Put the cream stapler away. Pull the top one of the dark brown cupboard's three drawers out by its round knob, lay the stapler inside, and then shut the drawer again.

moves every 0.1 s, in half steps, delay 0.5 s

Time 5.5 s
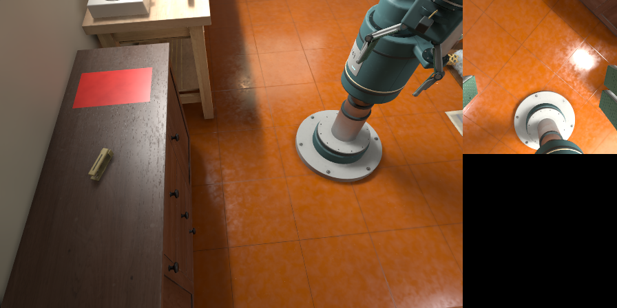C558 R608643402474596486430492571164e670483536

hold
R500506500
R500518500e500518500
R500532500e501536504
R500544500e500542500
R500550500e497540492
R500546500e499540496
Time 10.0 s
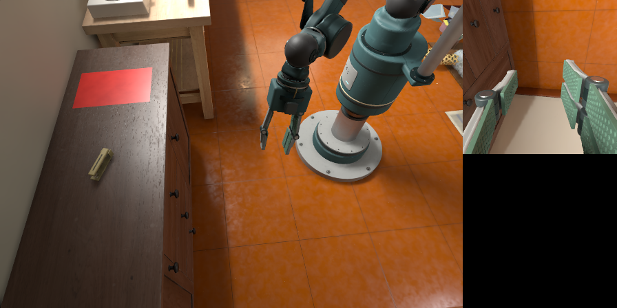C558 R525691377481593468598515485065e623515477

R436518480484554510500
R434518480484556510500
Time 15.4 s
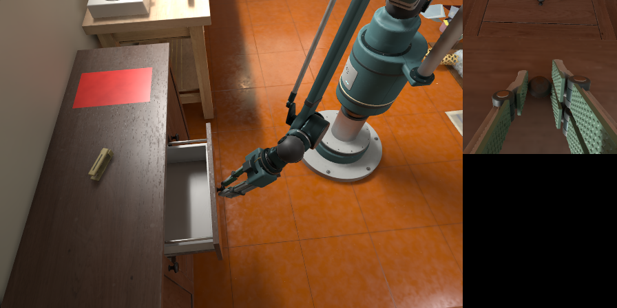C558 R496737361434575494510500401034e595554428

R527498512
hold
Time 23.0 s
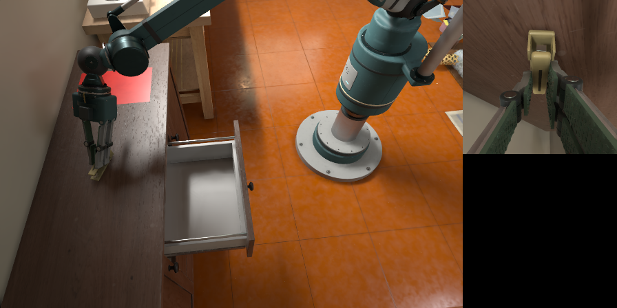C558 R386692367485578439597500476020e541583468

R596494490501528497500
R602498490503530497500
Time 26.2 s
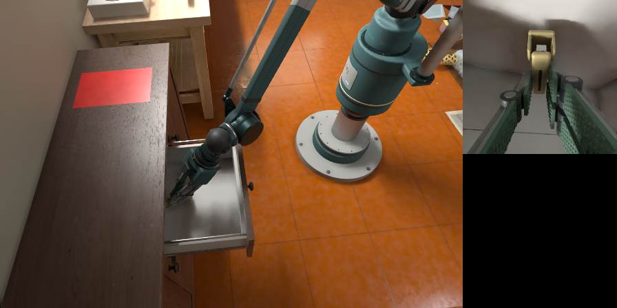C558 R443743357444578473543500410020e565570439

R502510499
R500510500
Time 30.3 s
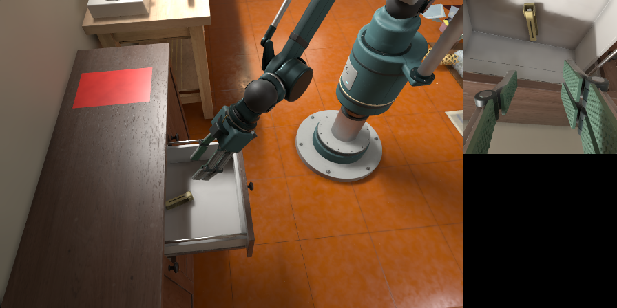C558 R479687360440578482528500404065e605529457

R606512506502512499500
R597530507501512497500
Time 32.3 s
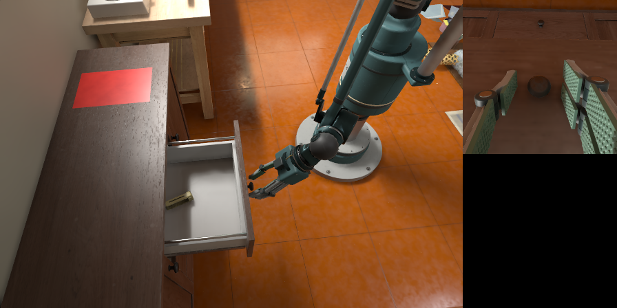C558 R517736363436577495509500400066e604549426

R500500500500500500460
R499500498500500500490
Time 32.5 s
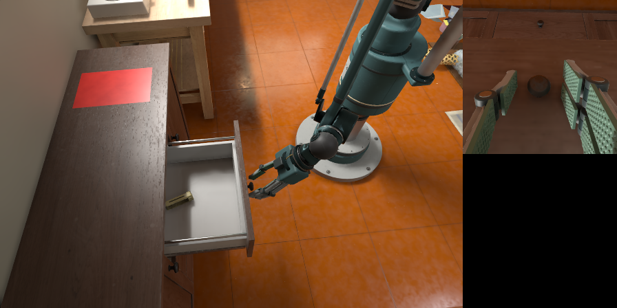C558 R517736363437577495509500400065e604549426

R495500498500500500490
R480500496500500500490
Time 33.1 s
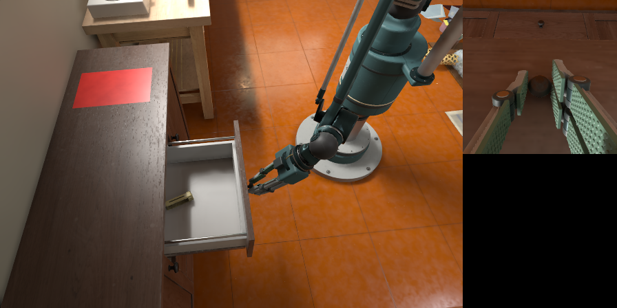C558 R517736363437577495509500400034e604549426

R395502490
R391502491
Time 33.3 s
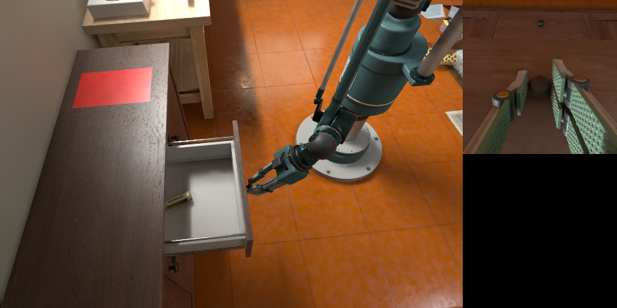C558 R512736362437578495509500400034e603550427

R391502491
R391502491
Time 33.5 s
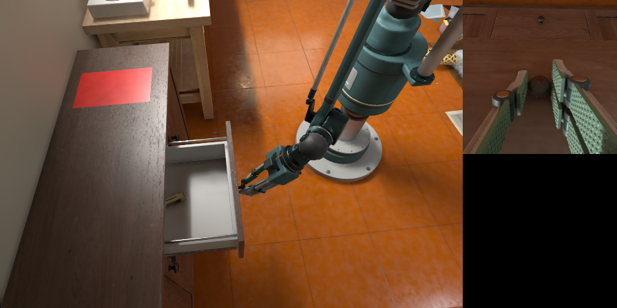C558 R505736362438578495509501400034e598551428

R391504491
R394504492
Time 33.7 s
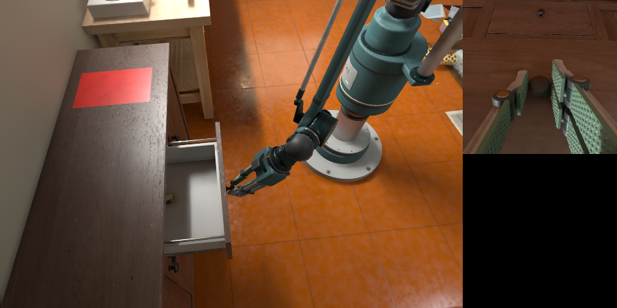C558 R491736360438578495509501400034e593553429

R400504492
R411504494
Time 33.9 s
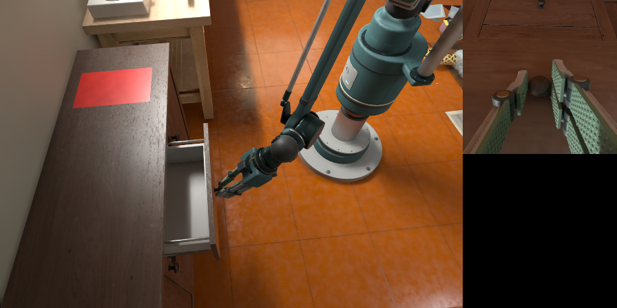C558 R480736359438578495509501400034e588556430

R427504496
R447504499
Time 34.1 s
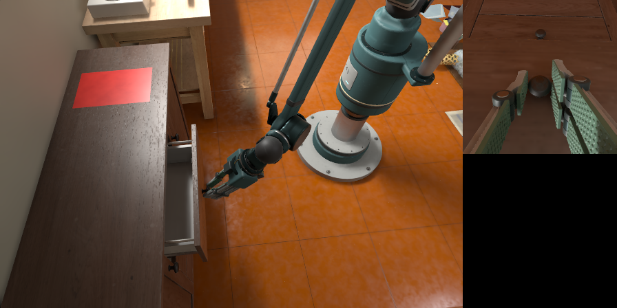C558 R471736358438578495510501400034e583559431

R464504500
R473504501
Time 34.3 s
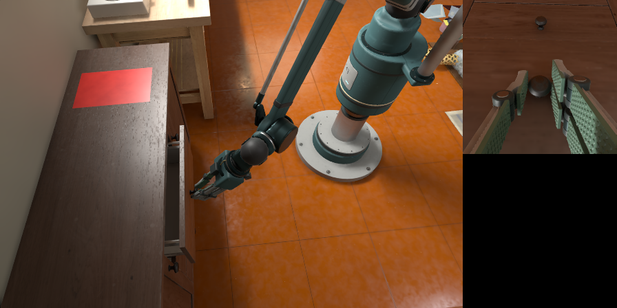C558 R461736357438578495510501400034e579563432

R479504501
R486504503
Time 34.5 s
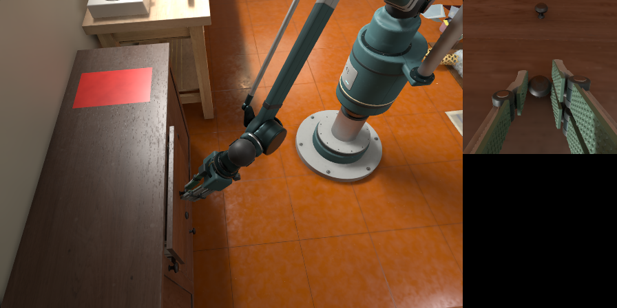C558 R453736357438578495510501400034e576566432

hold
hold
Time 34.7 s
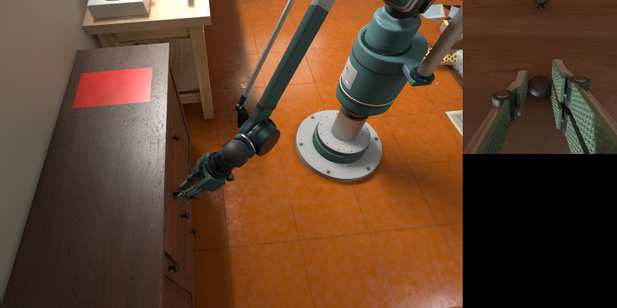C558 R449736356437578494510501400034e574567432

R492504503498502501536
hold
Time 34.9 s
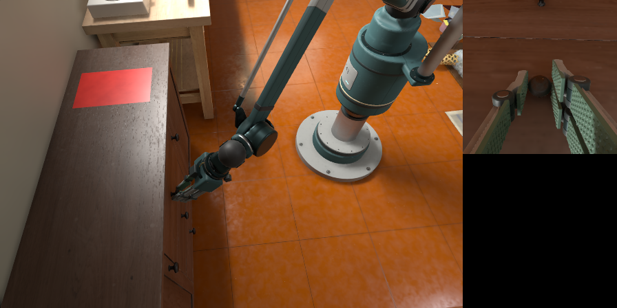C558 R448736356437577494510501400034e574568432

R494504502
hold
R503498501
R504498501
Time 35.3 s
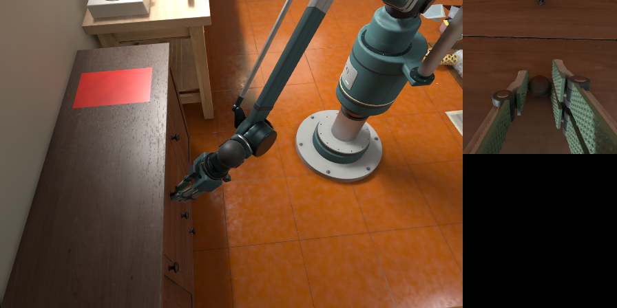C558 R448736356437577494510500400034e574568432

hold
R504498501
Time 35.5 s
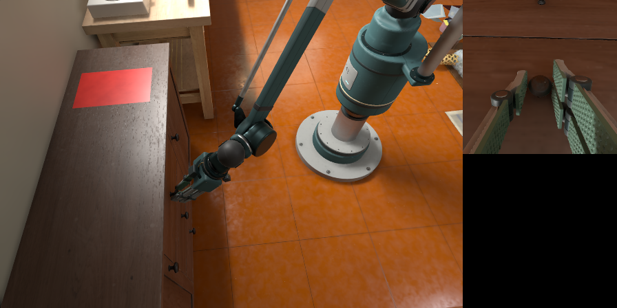C558 R447737356437577494509500400065e573568433

R518488502
R535476503
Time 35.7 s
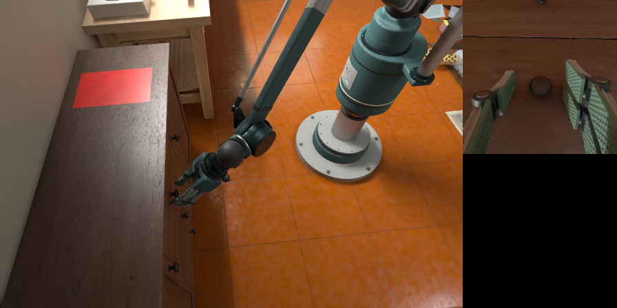C558 R447737357437577494509500400070e573568433

R552462503
R565452503
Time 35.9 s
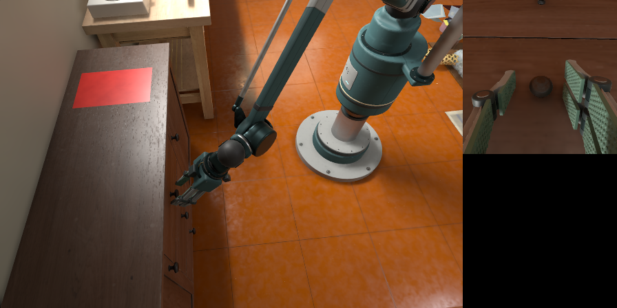C558 R448737357437577494509500400070e573568433

R572444505
R574444506502500499500
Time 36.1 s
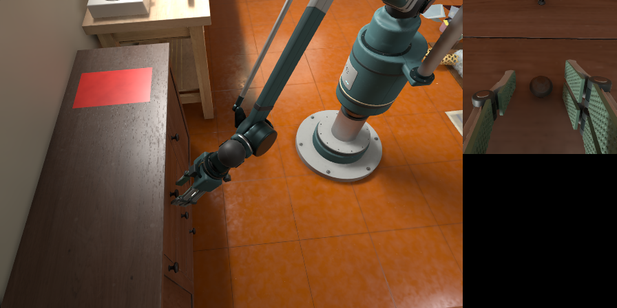C558 R449735357437577494509500400070e574566433

R574444506
R566450507
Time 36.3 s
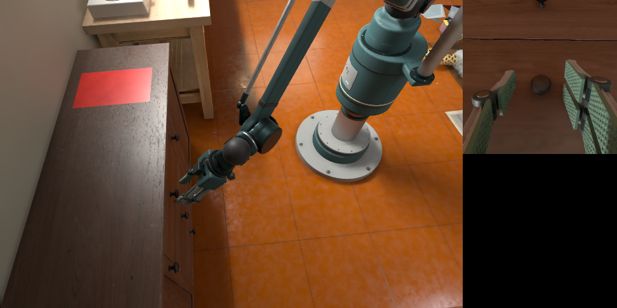C558 R455731357437577494509500400070e578562434

R554458505
R540470501
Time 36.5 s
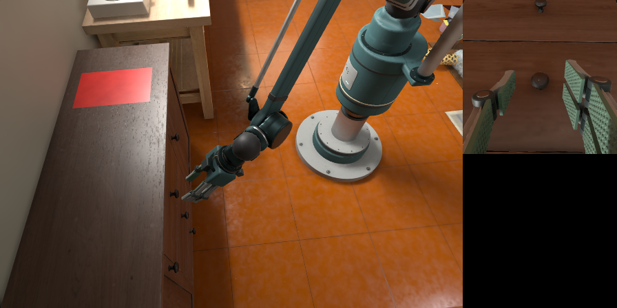C558 R463725358436577494509499400070e584555436

R520484502
hold
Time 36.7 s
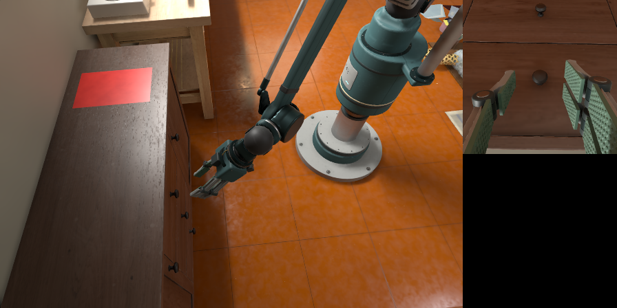C558 R473717359436577494509500400070e590548438

hold
hold
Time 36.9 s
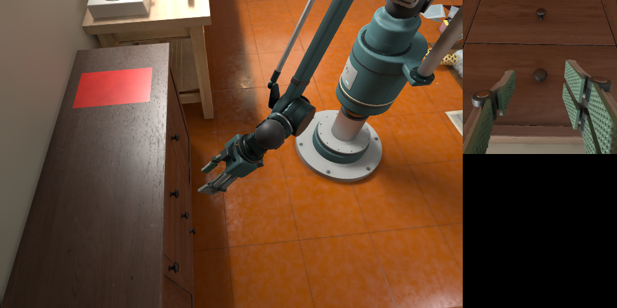C558 R478714359437577494509500400070e595543440

hold
R500500500
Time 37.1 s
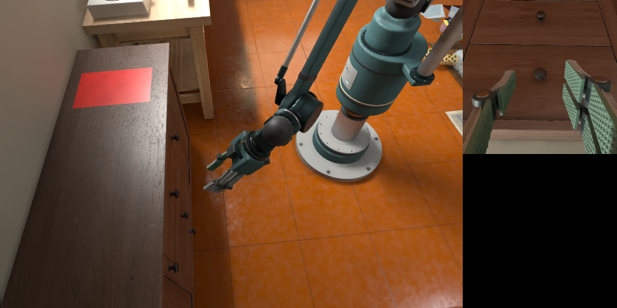C558 R480712360437577494509500400070e597542441

hold
hold
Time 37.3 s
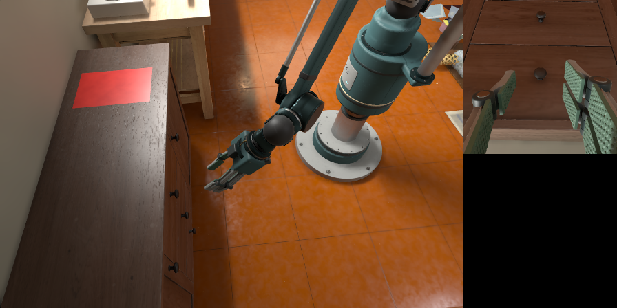C558 R480712360437577494509500400070e597542441

hold
hold
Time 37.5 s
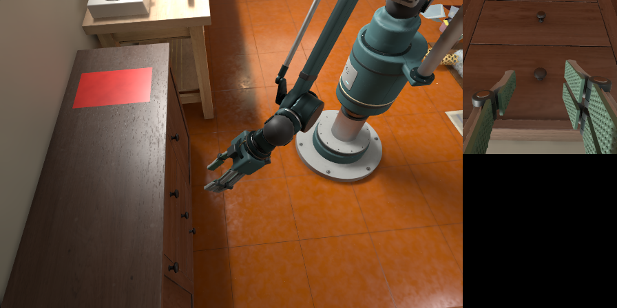C558 R480712360437577495509500400070e597542441

hold
hold
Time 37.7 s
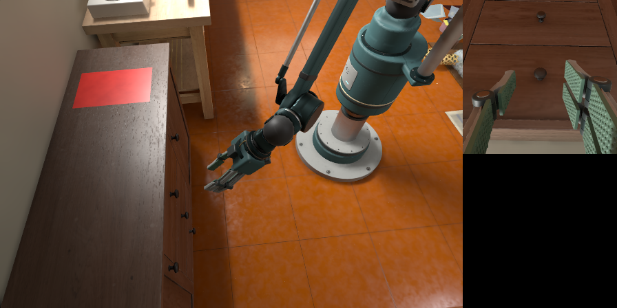C558 R480712360437577495509500400070e597542441

hold
hold
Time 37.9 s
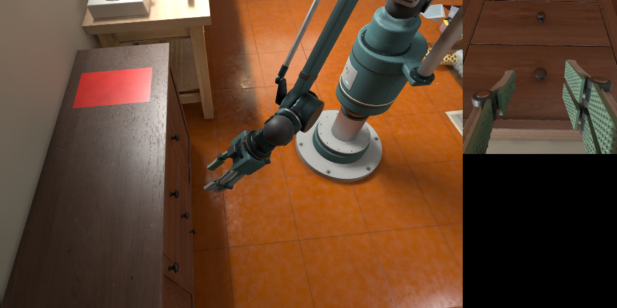C558 R480712360437577495509500400070e597542441

done
